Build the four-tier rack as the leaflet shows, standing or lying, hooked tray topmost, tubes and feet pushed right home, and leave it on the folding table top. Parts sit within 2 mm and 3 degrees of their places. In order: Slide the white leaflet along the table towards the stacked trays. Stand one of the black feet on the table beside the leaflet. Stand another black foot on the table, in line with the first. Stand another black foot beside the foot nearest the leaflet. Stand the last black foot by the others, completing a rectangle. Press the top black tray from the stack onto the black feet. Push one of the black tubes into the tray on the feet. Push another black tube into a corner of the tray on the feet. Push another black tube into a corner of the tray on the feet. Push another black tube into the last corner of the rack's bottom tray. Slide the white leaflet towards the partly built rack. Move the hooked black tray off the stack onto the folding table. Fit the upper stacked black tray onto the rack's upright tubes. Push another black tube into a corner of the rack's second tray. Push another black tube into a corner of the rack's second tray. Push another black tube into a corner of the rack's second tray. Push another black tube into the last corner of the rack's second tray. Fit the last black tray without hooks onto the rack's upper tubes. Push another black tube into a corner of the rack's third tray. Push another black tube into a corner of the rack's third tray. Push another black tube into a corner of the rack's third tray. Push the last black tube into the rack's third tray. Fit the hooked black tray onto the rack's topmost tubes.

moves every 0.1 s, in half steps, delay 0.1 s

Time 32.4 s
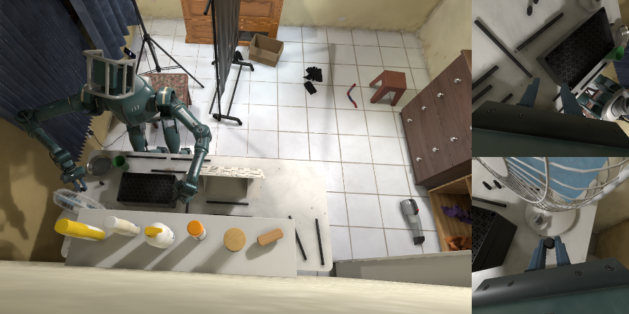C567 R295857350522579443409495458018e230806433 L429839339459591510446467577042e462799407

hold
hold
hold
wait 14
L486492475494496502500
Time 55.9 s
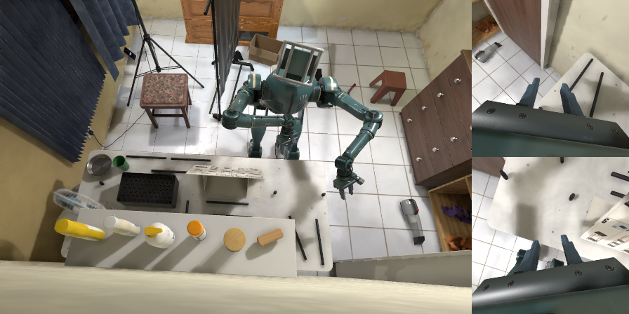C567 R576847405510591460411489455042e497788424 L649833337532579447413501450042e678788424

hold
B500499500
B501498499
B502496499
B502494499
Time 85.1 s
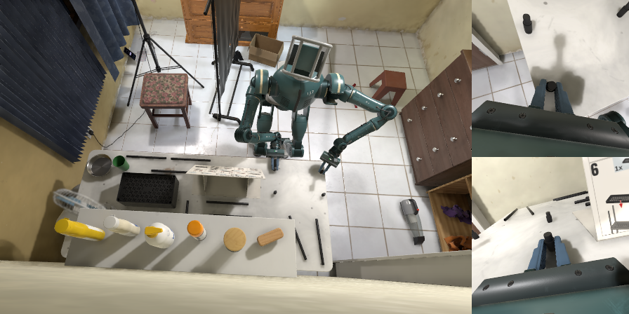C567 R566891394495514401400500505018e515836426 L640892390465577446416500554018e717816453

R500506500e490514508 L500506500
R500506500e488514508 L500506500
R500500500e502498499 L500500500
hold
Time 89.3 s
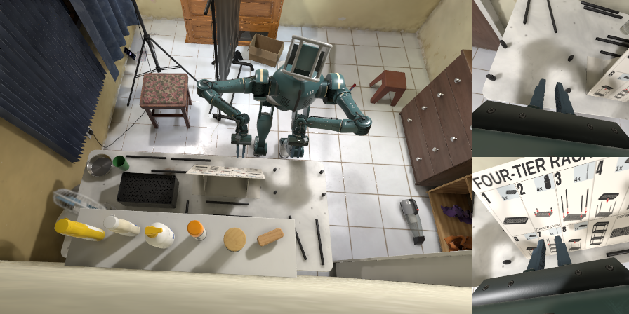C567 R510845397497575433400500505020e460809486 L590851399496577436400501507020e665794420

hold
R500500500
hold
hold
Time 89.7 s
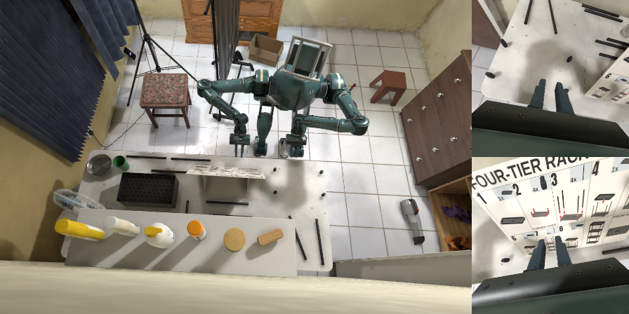C567 R509844397497577436400500505020e460809486 L588851399498576435400500504020e661793419

hold
B500499500
B501496500
B502491500
B504486500
B505481500
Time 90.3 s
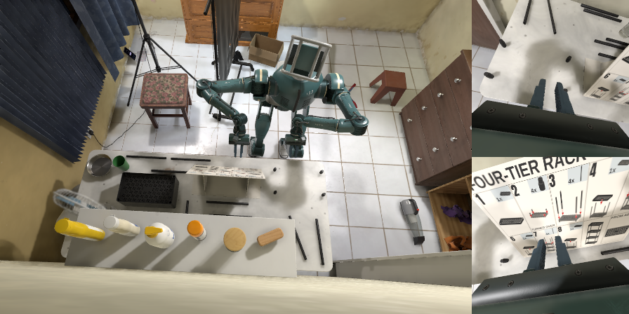C567 R507844396497577436400500505020e458809486 L587851399497576435400500504020e659793419

B506478500
B506474500
B507471500
B508468500
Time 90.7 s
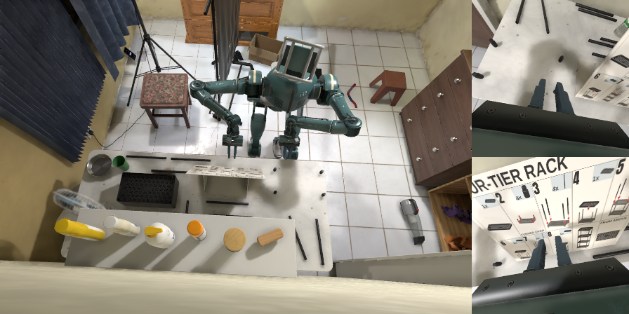C567 R497844394497577436400500505020e448809484 L577851397497576435400500504020e649793417

B509466500
B509464500
B509464500
B509464500
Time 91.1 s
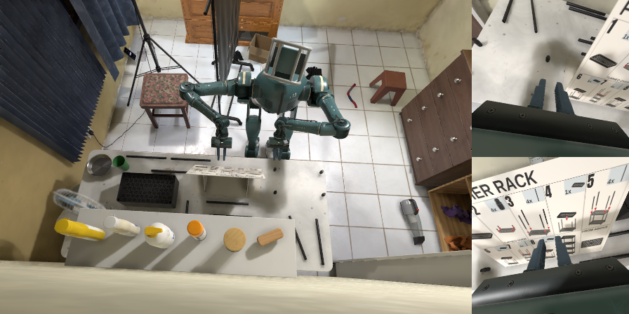C567 R482844391497577436400500505020e433809481 L562851394498576436400500504020e634793414

B509464499
B509465499
B509466500
B508468500
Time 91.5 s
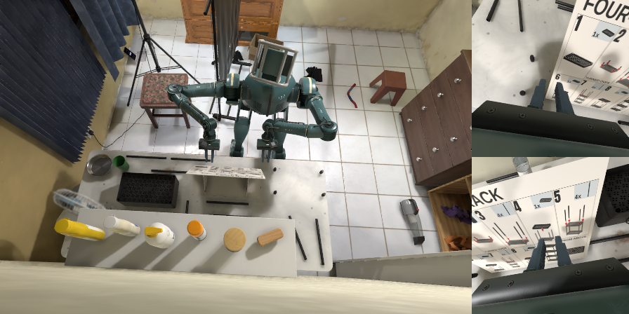C567 R465844388497577436400500505020e417809478 L545851391497576435400501504020e618793411

B507471500
B507475500
B506478500
B505482500
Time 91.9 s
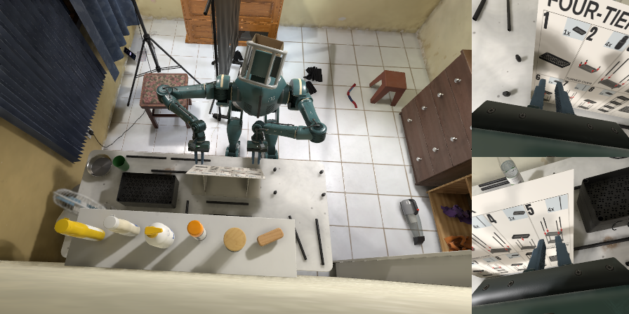C567 R452844386497577436400500505020e404809475 L532851388498576435400501504020e605793408

B503486500
B502490500
hold
B501498500
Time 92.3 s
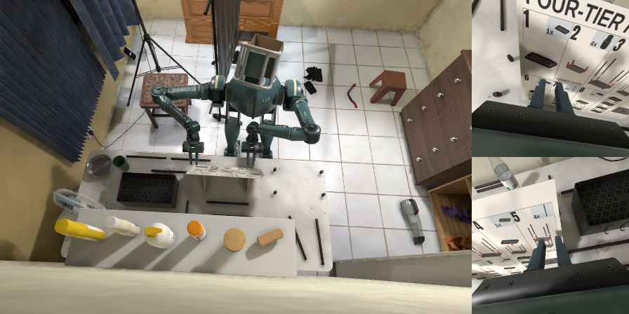C567 R446844384497577436400500505020e397809474 L525851387498576435400501504020e598793407

B500497500
B500493500
B501489500
B501485500
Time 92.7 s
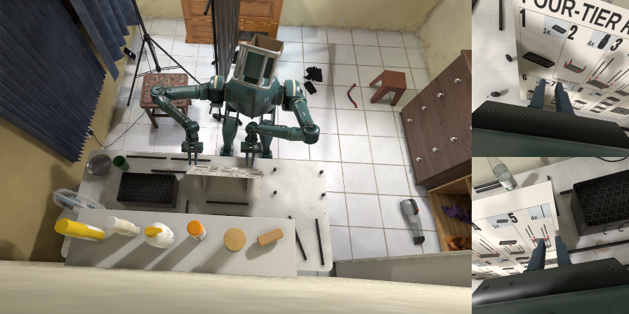C567 R444844384497577436400500505020e396809474 L524851387497576435400500504020e597793407

B501481500
B501478500
B501476500
B501474500
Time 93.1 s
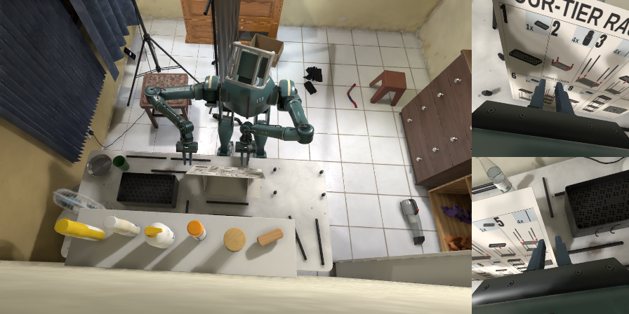C567 R436844384497577436400500505020e388809474 L516851387497576435400500504020e589793407

B501471500
B502468500
B502467500
B502465500
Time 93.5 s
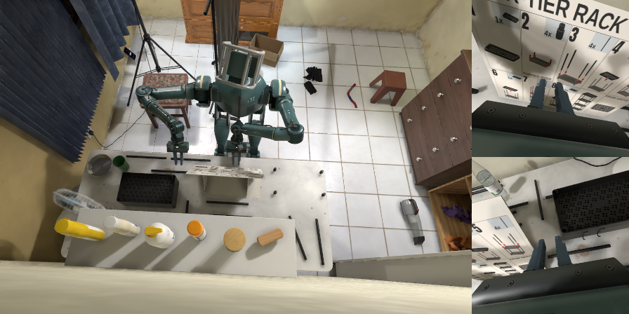C567 R423844384497577436400500505020e375809474 L503851387497576435400500504020e576793407

B501464500
B501463500
B502462500
B502462500
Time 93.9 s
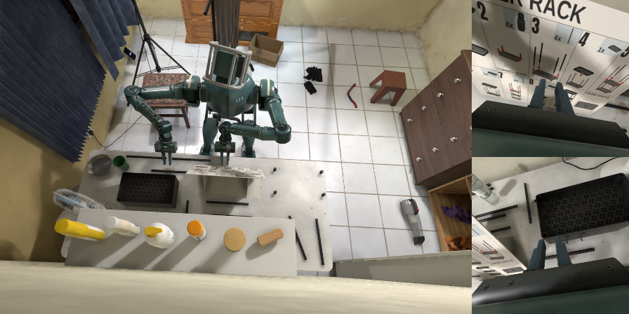C567 R408844385497577436400500505020e359809474 L487851387497576435400500504020e560793407

L500500500 B502462500
B502463500
B502463500
B502464500
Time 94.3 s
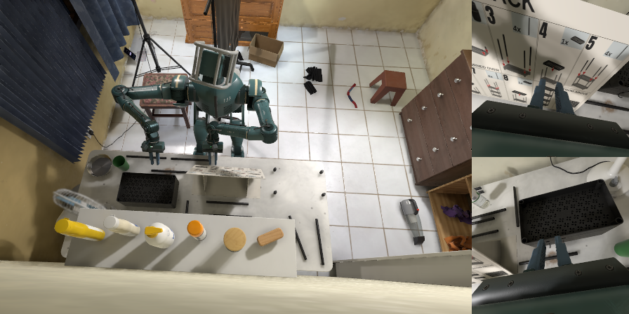C567 R391844384497577436400500505020e342809474 L470851387497576435400501504020e543793407

B501466500
B501468500
B501470500
B502472500
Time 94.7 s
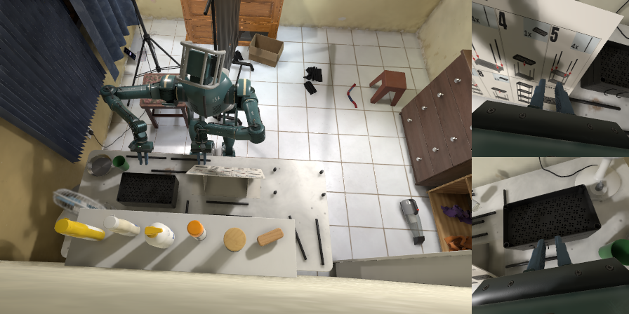C567 R375844385497577436400500505020e327809474 L455851387497576435400500504020e528793407

B502474500
B501478500
B500481500
B501484500
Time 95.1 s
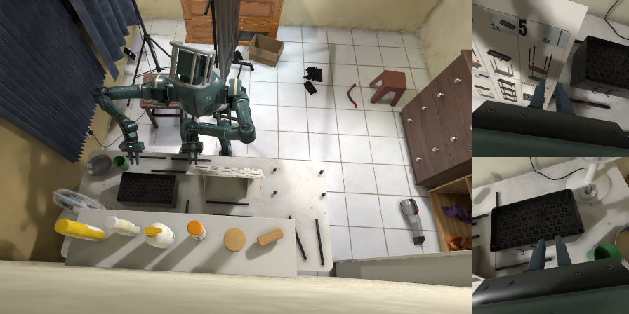C567 R364844384497577436400500505020e315809474 L444851387498576436400501504020e516793407

B501487500
B500490500
B500494500
hold
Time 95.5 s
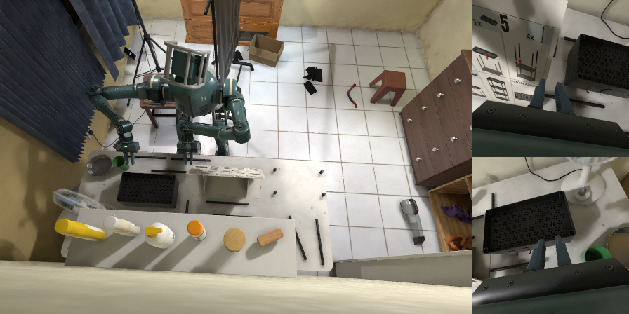C567 R358844385497577436400500505020e309809475 L438851387498576436400501504020e510793407

hold
hold
hold
hold
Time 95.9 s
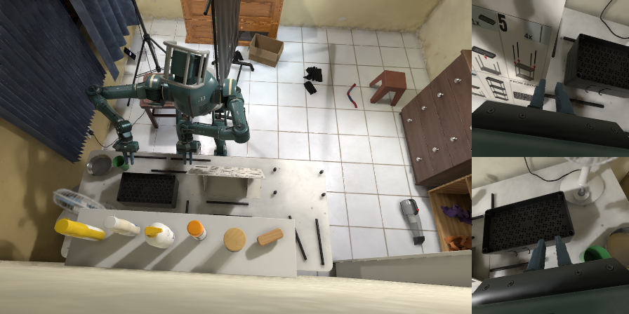C567 R357844385497577436400500505020e309809474 L437851387497576435400500504020e510793407

hold
R487502487 L477508512
R477506474 L451514523
R467512464 L426520512
R462514460 L418522489
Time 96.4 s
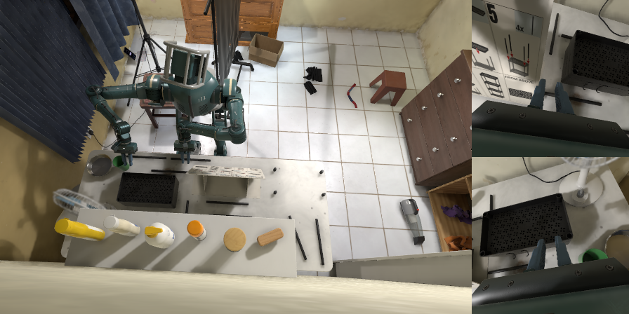C567 R355845382497577436400500505020e309809474 L432852390498576436400501504020e504794406

R458516457 L432518453e442518498
R460518456 L452512423e468512500
R464524459 L474508408e489516497
R467532463 L487506403e499516496
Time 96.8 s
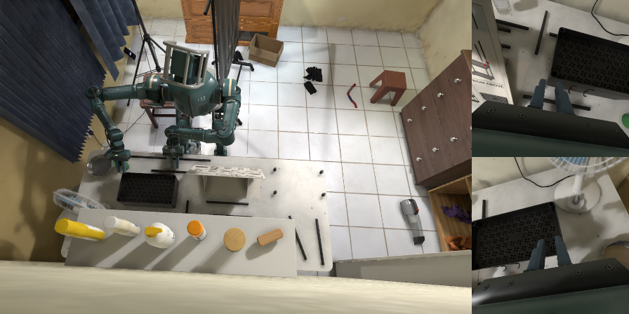C567 R346848373497577436400500505020e309809471 L417856380498576436400501504020e490798405

R474536471 L499506408e503514497
R481538479 L505508418e503516497
R488534489 L507510439e503514497
R496524495 L506510460
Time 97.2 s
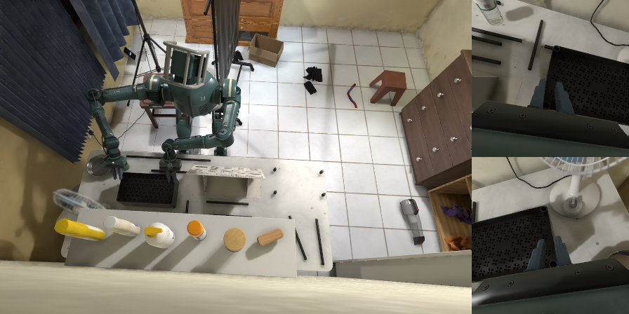C567 R340856366497577436400500505020e310810468 L416858361498576436400501504020e490801405

R500512500 L504510480
R500506500 L501506491
L499502498
hold
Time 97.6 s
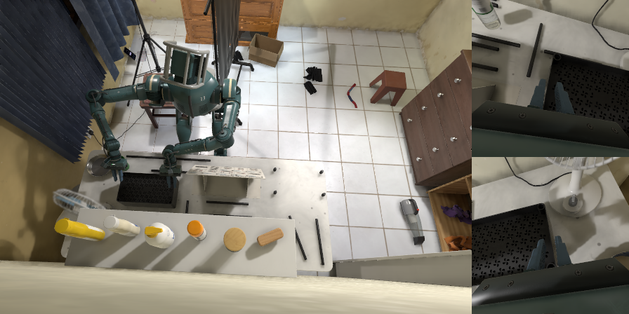C567 R339860365497577436400500505020e310810468 L416860355498576435400501504020e490803404

hold
hold
R500510500 L504514492503502501500
R500520500 L506528485
R502528499 L504534488
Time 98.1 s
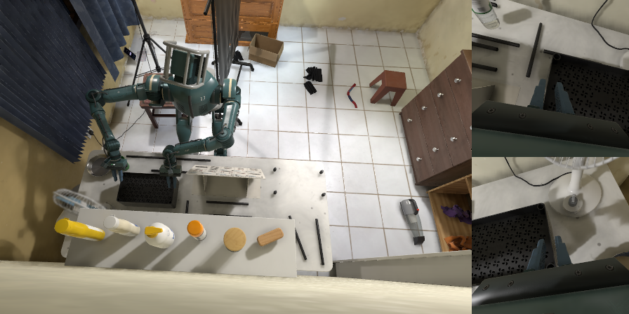C567 R339861365497577436400500505020e310810468 L416861355497577436400500505020e490804404

R502532499 L499534498
R500528500 L500528500
R500522500 L500520500
L500510500
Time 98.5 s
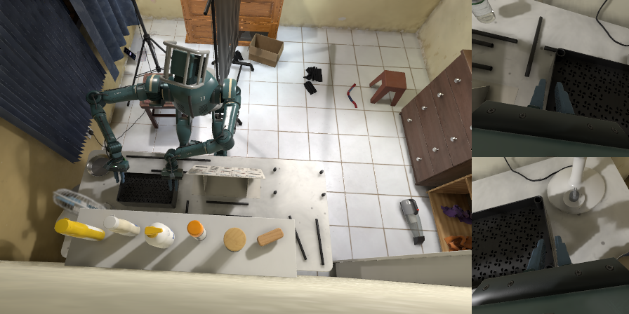C567 R339867365497577436400500505020e310811467 L417868353497577436400500505020e490808404

R501502502
hold
R500500500500500500480 L500500500500500500480
hold
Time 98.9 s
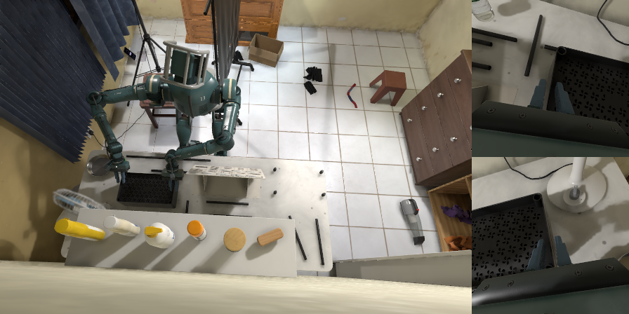C567 R339868365497577436400500505020e310812467 L417869353497577436400500505020e490809404

hold
hold
hold
hold
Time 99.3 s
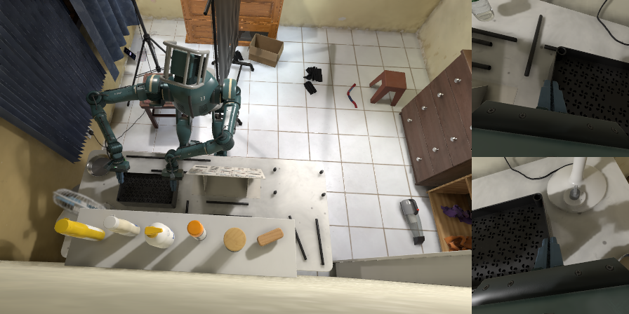C567 R340868365497577436400500505003e310812467 L417869353497577436400500505003e490809404

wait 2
R500462500 L500462500e505474503
R499426503 L501426502e506456504
R494418515 L497418516e504452507
R487426530 L490426528
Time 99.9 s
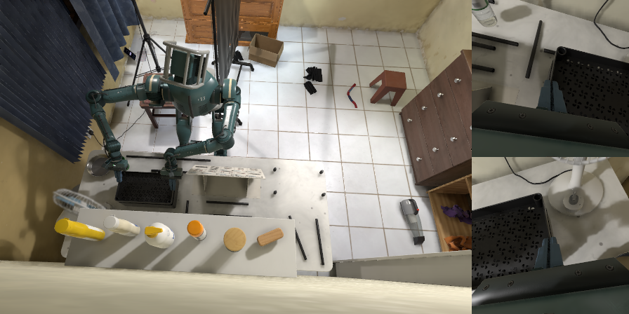C567 R340860366497577436400500505002e310810468 L417861354497577436400500505003e490804404

R484424541 L486422540
R484414547 L486412549
R489410550 L492410551
R495408550 L497410549e506446517
